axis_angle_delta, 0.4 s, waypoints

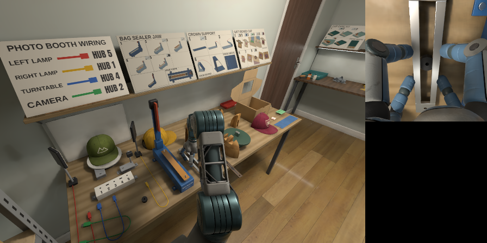R 362 -477 29, 0 0 -100, 89 46 0, 62, tips 0 -40 157, 42 0 157, 0 40 157, -42 0 157. Base. Head -52 33. Camera -5 92 751, 51 -66 -55, -79 -61 0

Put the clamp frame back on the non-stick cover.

position: 0.7 2.4 3.8; rotation: 0.21 -0.63 0.75 0.5; gripper: 4.7; thumb: 0.0 0.8 -0.2; index: -1.4 0.0 -0.4; middle: 0.0 -1.4 -0.4; ring: 1.4 0.0 -0.4
base: 0.0 0.0 0.1
head: 0.0 0.1
